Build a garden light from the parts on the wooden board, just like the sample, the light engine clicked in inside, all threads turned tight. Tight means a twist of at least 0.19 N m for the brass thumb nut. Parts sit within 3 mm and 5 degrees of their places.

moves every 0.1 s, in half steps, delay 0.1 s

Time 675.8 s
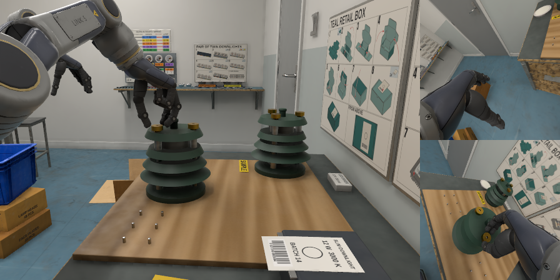C514 R471534417500600499579500562026t516527624i524567625m506569626r490542557l478541552e443509329 L386526510500600500430500428096t515512623i521394624m504394625r487393622l472396602e339524441

R497498499501402502500t499499500r500499506l500499503
R500498500501406502500l500499503
R503498501503410501500r500499503l500500502
R501498502503412501500r500500502e552438506
R500496500503412501500r500500502l501500502
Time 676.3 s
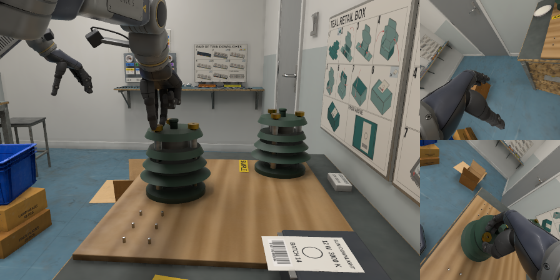C514 R471535417500600498501502600027t515526624i524568625m506568625r490540564l478539557e459483315 L386526510500600500430500428096t515512623i521394624m504394625r487393622l472396602e339524441

R500496500503408501500
R500498500501404502500
R498498501501404502500l500501501
R498498501501404502500e553482580
R498498501502402499500
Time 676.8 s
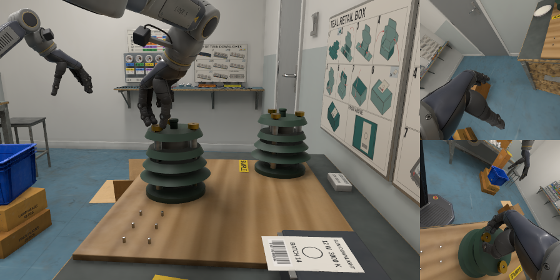C514 R471534417499600500423500564027t515526624i524568625m506568625r490540566l479539559e472478328 L386526510500600500430500428096t515512623i521394624m504394625r487393622l472396602e339524441

R498498501502402499500m500499500
R497498499500402500500e537474596
R497500499499404498500
R498500501499430498500
R498498501500470500500
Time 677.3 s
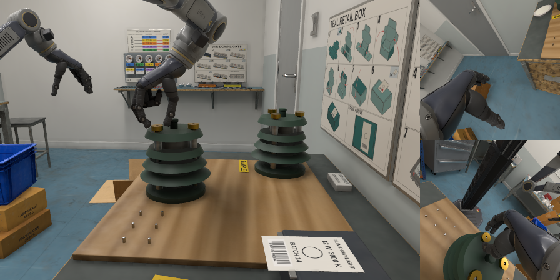C514 R471534418500600500402500478026t515526624i524568625m506568625r490540566l479539560e482472352 L386526510500600500430500428096t515512623i521394624m504394625r487393622l472396602e339524441

R499498498500494500500
hold
hold
hold
R496508498t500504500i500495500m500496500
